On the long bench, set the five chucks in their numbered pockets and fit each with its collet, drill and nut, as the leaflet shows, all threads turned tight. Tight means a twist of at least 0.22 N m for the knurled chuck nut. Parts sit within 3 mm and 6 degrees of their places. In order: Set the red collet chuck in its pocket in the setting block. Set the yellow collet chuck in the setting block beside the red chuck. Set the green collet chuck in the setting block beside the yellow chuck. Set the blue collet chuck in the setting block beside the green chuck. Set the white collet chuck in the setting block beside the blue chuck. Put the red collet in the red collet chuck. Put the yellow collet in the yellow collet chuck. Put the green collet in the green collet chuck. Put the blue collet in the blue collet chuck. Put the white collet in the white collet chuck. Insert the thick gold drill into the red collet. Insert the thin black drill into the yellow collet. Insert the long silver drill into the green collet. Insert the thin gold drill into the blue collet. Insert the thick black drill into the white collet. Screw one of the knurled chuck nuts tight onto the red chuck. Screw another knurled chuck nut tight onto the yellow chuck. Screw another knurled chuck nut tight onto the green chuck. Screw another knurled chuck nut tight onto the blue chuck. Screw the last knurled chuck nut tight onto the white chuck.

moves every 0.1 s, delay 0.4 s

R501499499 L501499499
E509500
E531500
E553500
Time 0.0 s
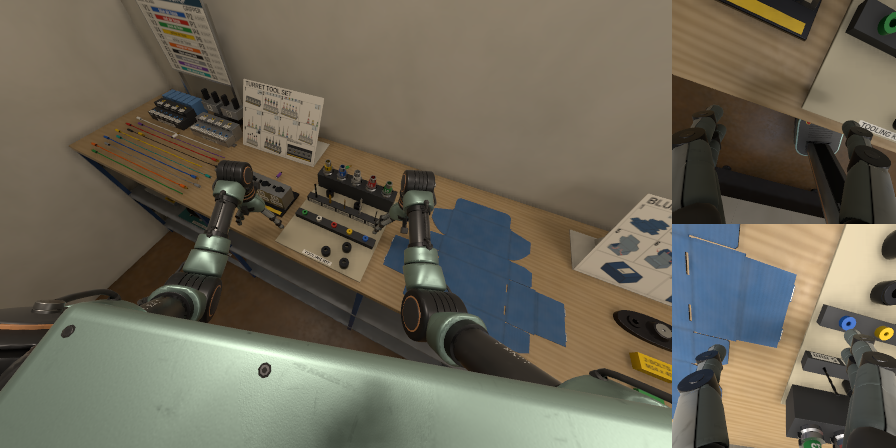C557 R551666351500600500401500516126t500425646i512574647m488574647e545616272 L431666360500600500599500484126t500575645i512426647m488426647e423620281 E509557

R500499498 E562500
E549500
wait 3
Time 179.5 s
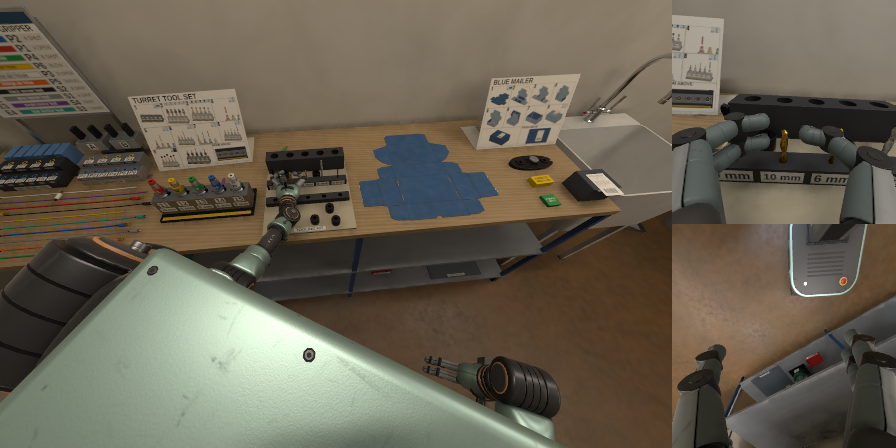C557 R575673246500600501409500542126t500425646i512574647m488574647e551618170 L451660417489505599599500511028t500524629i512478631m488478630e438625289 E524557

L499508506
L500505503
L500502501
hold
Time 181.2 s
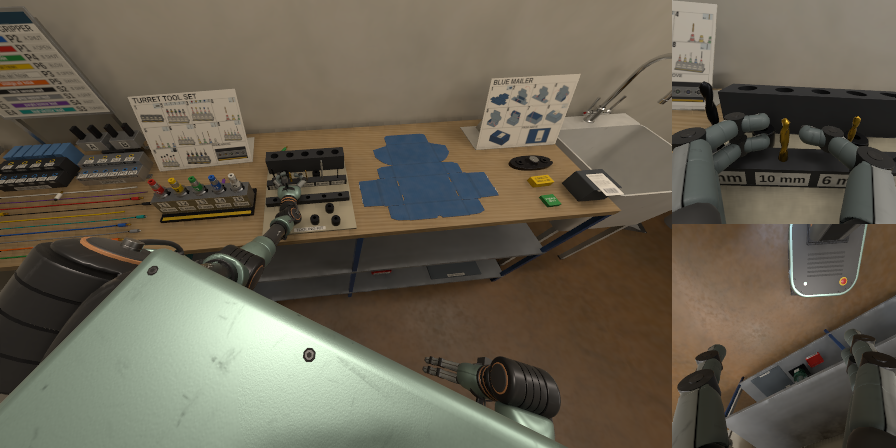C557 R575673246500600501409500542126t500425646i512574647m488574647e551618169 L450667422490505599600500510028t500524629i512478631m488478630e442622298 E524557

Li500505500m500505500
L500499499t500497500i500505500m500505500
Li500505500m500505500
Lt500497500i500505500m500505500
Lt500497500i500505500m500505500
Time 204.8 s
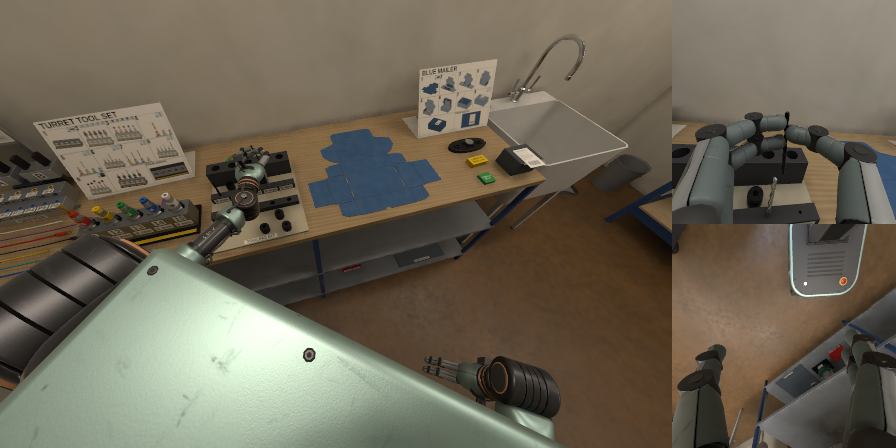C557 R575673246500600501409500542126t500425646i512574647m488574647e551618170 L428624407489496599599488511000t500510629i512494630m488494631e401614278 E524557

B469542561
B465546568
B465546568
B469541562
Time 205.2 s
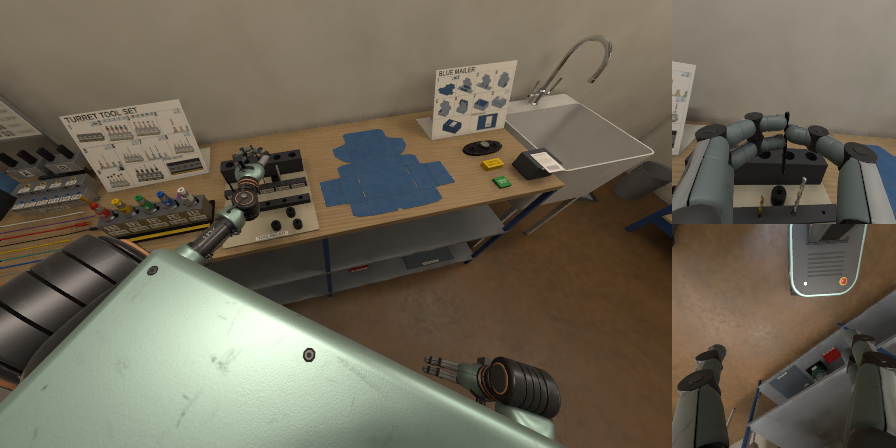C557 R574673245499600501409499542126t500425646i512574647m488574647e549618168 L427624407488496599599488511000t500510629i512494630m488494631e401614279 E524557

B475533550
B482524537
B491512520
hold
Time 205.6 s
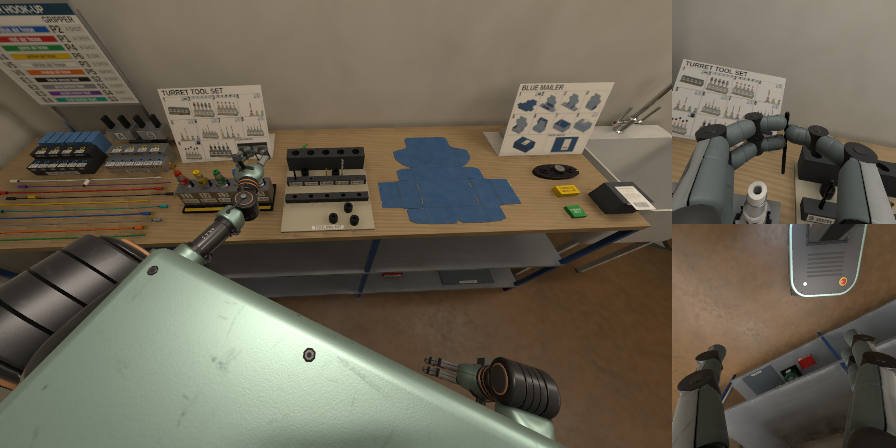C557 R576672245501600501409501542126t500425646i512574647m488574647e554618168 L429625406489496599599487511000t500510629i512494630m488494631e407614279 E524557

hold
hold
hold
hold
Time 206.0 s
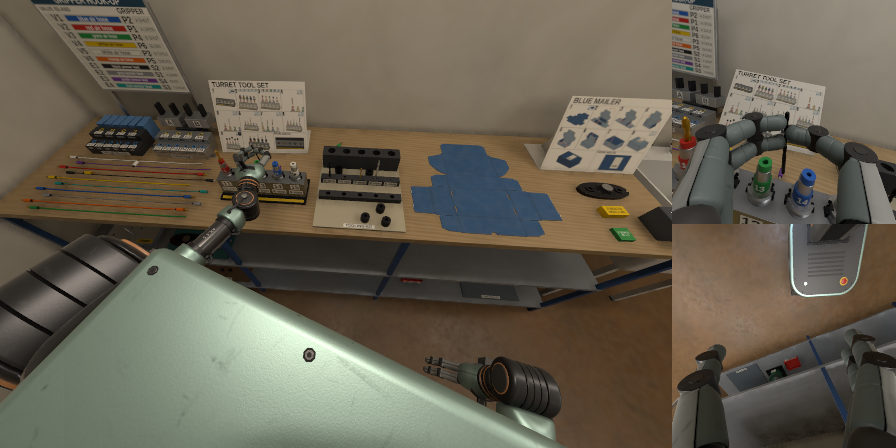C557 R577673246501600501409501542126t500425646i512574647m488574647e554618170 L429624407489496599599487510000t500510629i512494630m488494631e403615278 E524557

hold
hold
hold
hold
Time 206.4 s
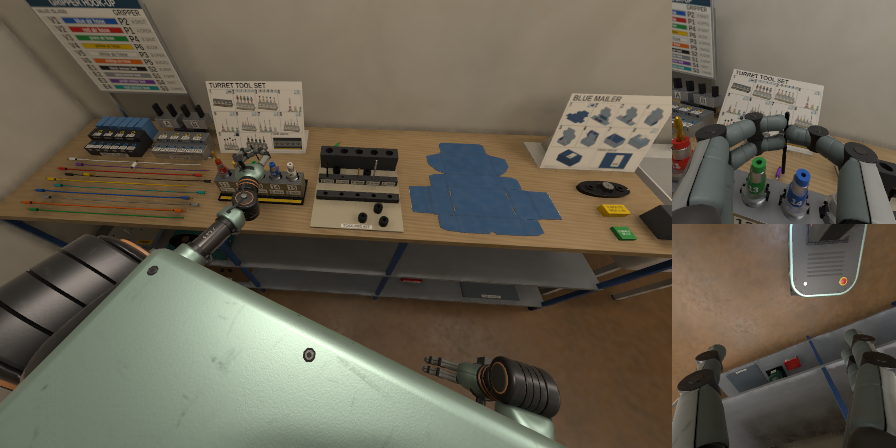C557 R575673246500600501409500542126t500425646i512574647m488574647e550618169 L428624407489496599599488511000t500510629i512494630m488494631e400614277 E524557

hold
L494499501500501501500
L485499504499503502500
L472498508498506504500
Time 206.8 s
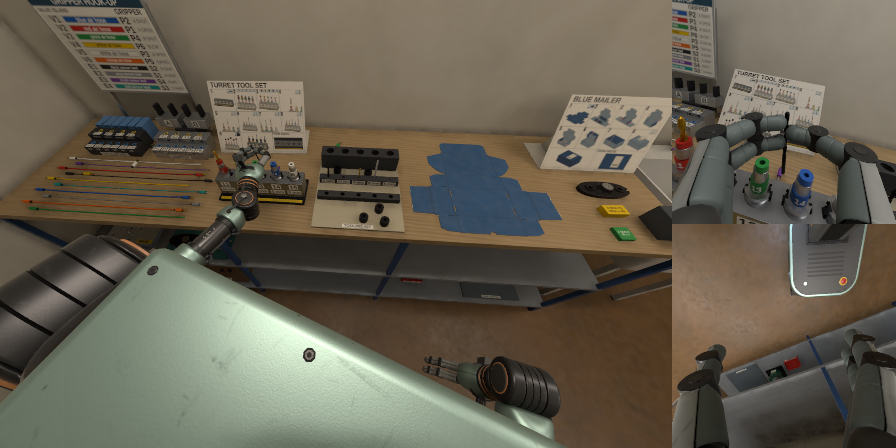C557 R575673246500600501409500542126t500425646i512574647m488574647e551618170 L428624407489496599599488511000t500510629i512494630m488494631e401614278 E524557

L463498511498508505500
L460498513498509505500
L465499511498508505500
L474498508498506504500
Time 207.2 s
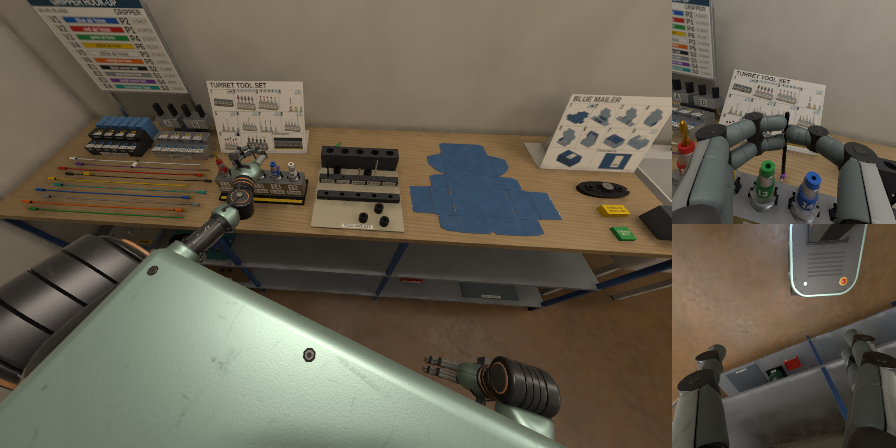C557 R575673246500600501409500542126t500425646i512574647m488574647e551618170 L424624408492497600599490508000t500510629i512494630m488494631e398612279 E524557

L482498505499504503500
L489498503499502502500
L494499501
L498499500
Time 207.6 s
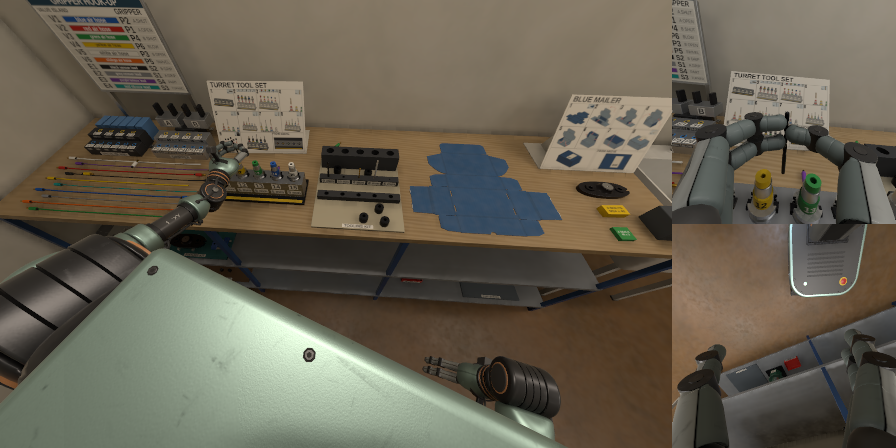C557 R576673246500600501409500542126t500425646i512574647m488574647e551618170 L409624414504500600600498496000t500510629i512494630m488494631e386598283 E524557

hold
L500498499
hold
hold
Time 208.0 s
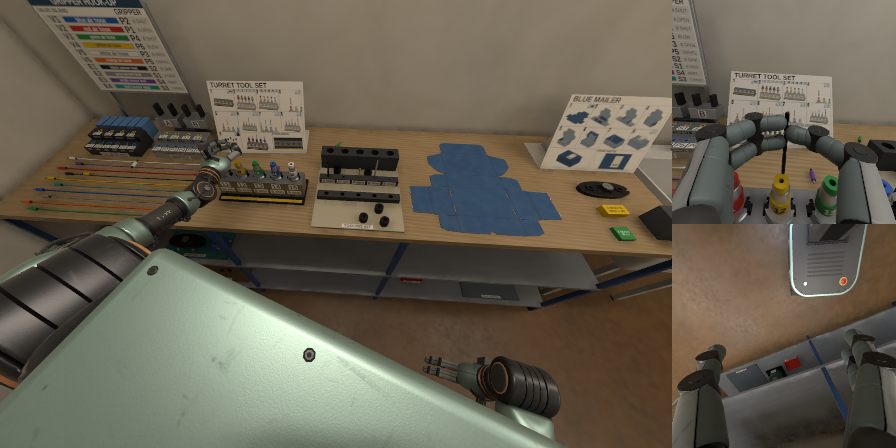C557 R576673246500600501409500542126t500425646i512574647m488574647e551618170 L404624415507501600600500493000t500510629i512494630m488494631e383594285 E524557

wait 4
L502498498
hold
hold
Lt500497499i500503498
hold
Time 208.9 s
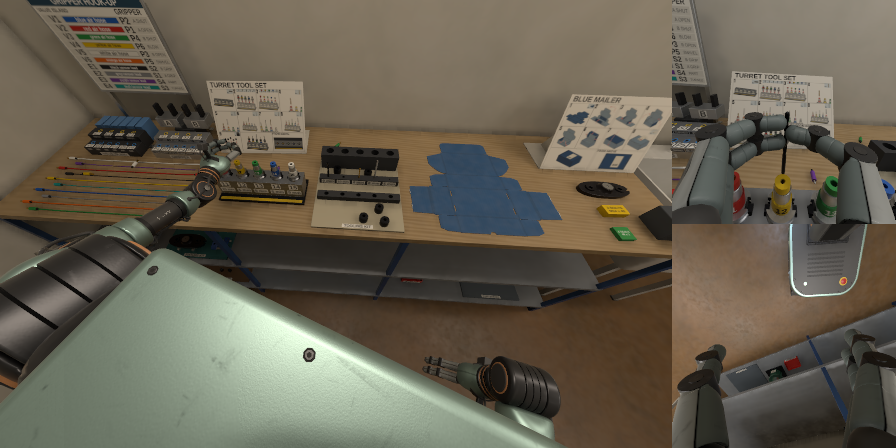C557 R576673246500600501409500542126t500425646i512574647m488574647e551618170 L404624415507501600600499493000t500510629i512494630m488494631e383594285 E524557

L501499499500501500500
L500502499
L500505499
L500506499
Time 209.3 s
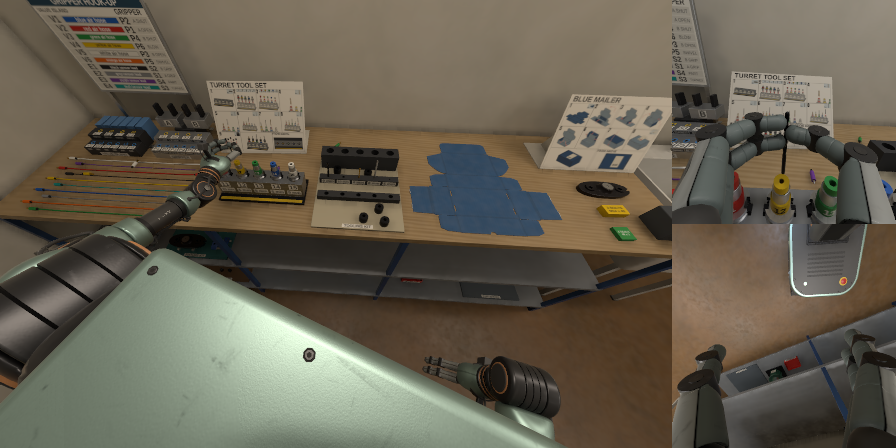C557 R576673246500600501409500542126t500425646i512574647m488574647e551618170 L404624415507501600600499493000t500510629i512494630m488494631e383594285 E524557

L500506500
hold
hold
hold
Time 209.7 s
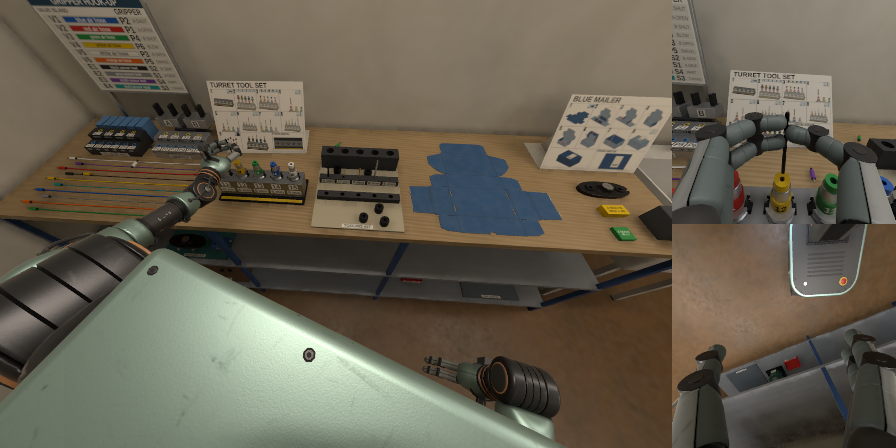C557 R576673246500600501409500542126t500425646i512574647m488574647e551618170 L404625415508501600600499492000t500510630i512494630m488494631e384595285 E524557

hold
hold
hold
hold
L501500498
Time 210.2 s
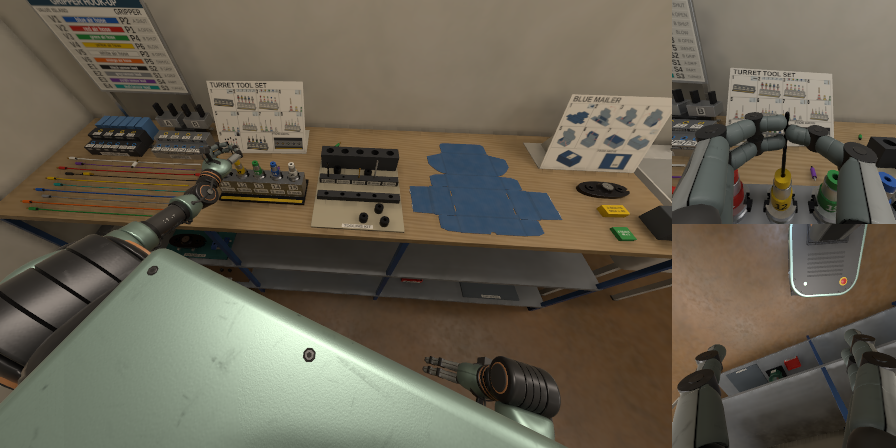C557 R576673246500600501409500542126t500425646i512574647m488574647e551618170 L404627415508501600600499492000t500510630i512494630m488494631e385597285 E524557

hold
L500502498
L500503499
L501503499
L501502499
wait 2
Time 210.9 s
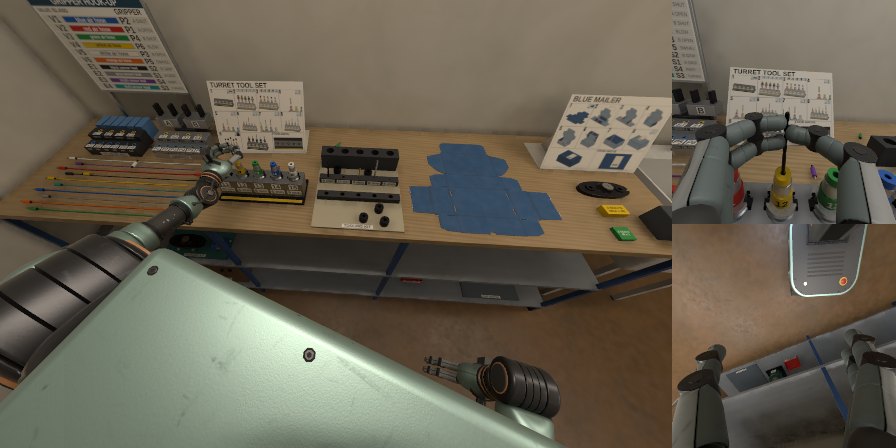C557 R576673246500600501409500542126t500425646i512574647m488574647e551618170 L404628415508501600600499492000t500510630i512494630m488494631e386597285 E524557

hold
hold
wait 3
L501502499
L501506499
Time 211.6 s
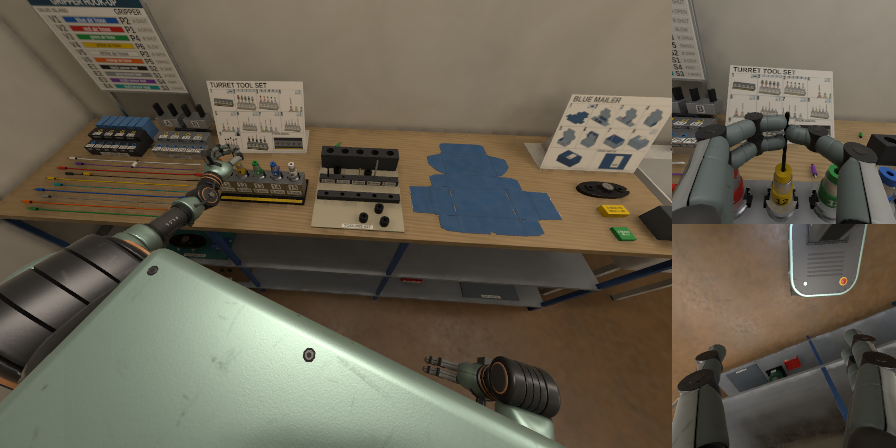C557 R576673246500600501409500542126t500425646i512574647m488574647e551618170 L404629415508501600600499492000t500510630i512494630m488494631e387598284 E524557

L501511498
L501514498
L501511499
L501507499
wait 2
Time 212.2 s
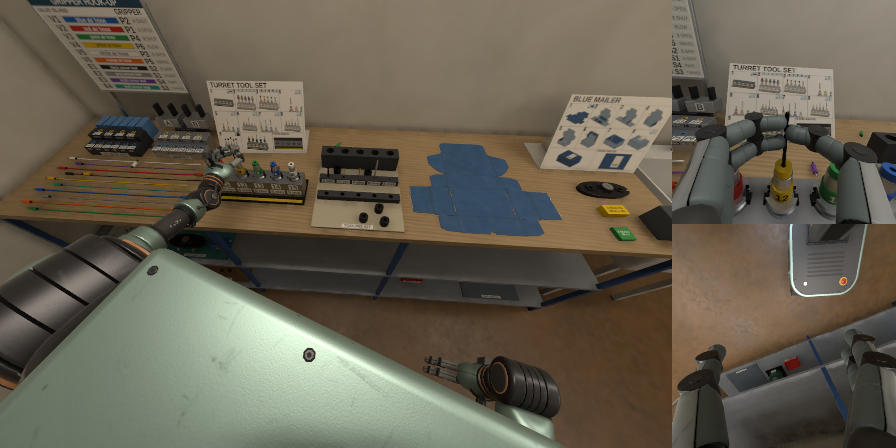C557 R576673246500600501409500542126t500425646i512574647m488574647e551618170 L404632415508501600600499492000t500510630i512494630m488494631e389601284 E524557

hold
L500499499t500499499i500501499m500502499
Lt500500499i500501500m500501500
Lt500502500i500498500m500498500
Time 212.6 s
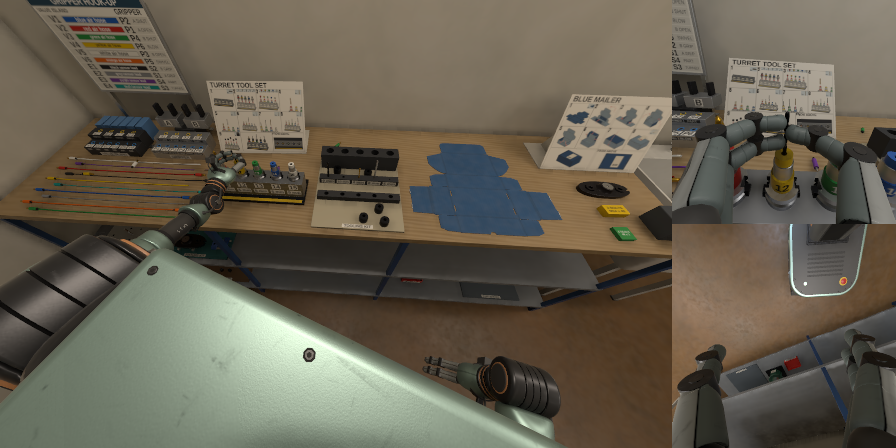C557 R576673246500600501409500542126t500425646i512574647m488574647e551618170 L404636415508501600600499492000t500510630i512494630m488494631e391604284 E524557

Lt500503500i500497500m500497500
Lt500506500i500493500m500492500
Lt500506500i500491500m500490500
Lt500504500
Li500495501m500496500
hold
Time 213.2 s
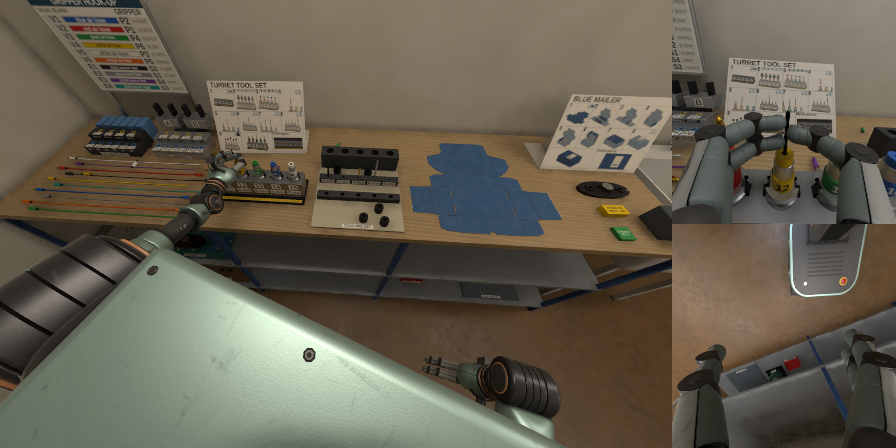C557 R576673246500600501409500542126t500425646i512574647m488574647e551618170 L404636415508501600600499492002t500512630i512493630m488493631e391604284 E524557

hold
L500497496
L500496492
L501494483
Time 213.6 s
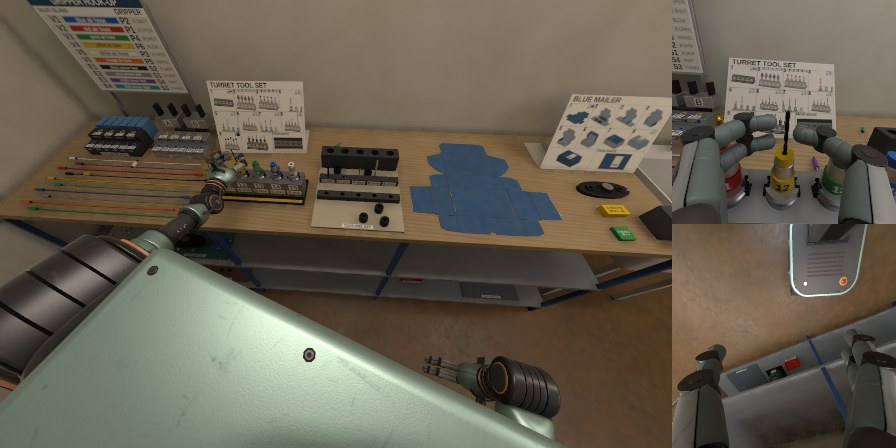C557 R576673246500600501409500542126t500425646i512574647m488574647e551618170 L404636415508501600600499492016t500518629i512485630m488484631e391604284 E524557

L504493471
L508494465
L511496466
L511498475
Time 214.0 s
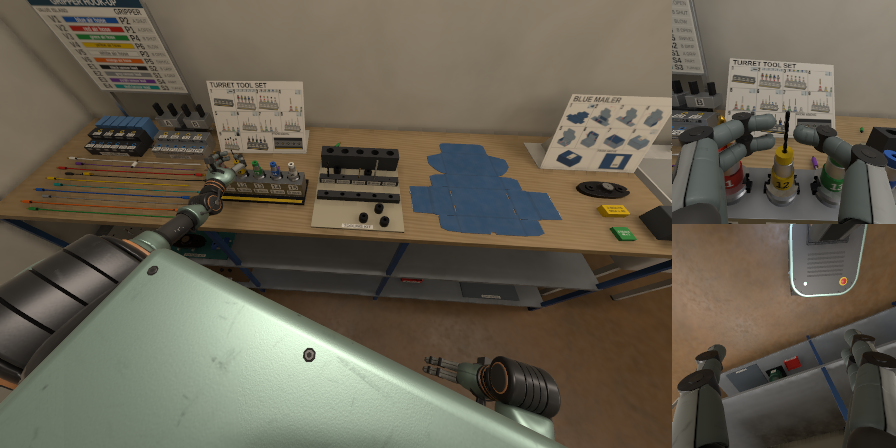C557 R575673246500600501409500542126t500425646i512574647m488574647e551618169 L404635413508501600600499492017t500518630i512484631m488484631e390603283 E524557

L509499483
L505499491
hold
hold
